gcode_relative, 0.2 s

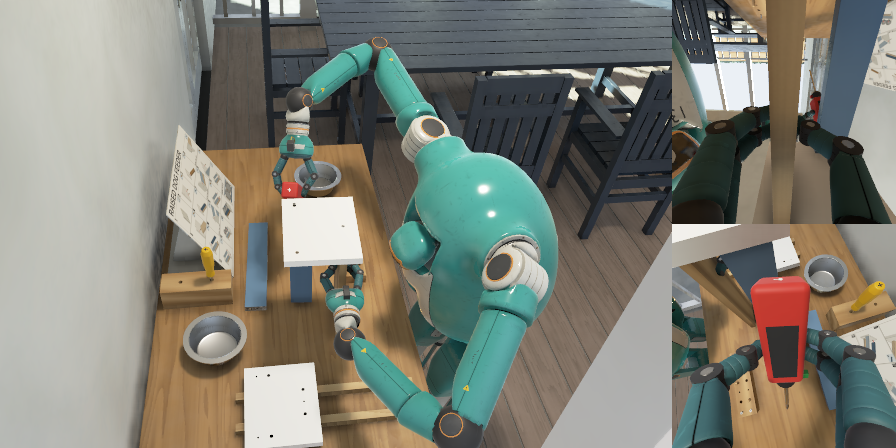R 382 -262 306, 20 57 -80, 93 -38 -3, 35, tips 0 -26 145, 12 26 147, -12 26 146. L 313 -37 232, -19 -98 -2, 98 -19 3, 11, tips 0 14 145, 12 -14 146, -12 -14 146. Base. Camera 619 884 1283, -22 -70 -68, -96 27 4

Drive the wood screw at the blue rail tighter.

T1 G91 G1 X7.6 Y19.5 Z46.2 A8.2 B-2.8 C-2.1 S20.0
T2 G91 G1 X0.0 Y0.0 Z0.0 A0.0 B0.0 C0.0 S0.4
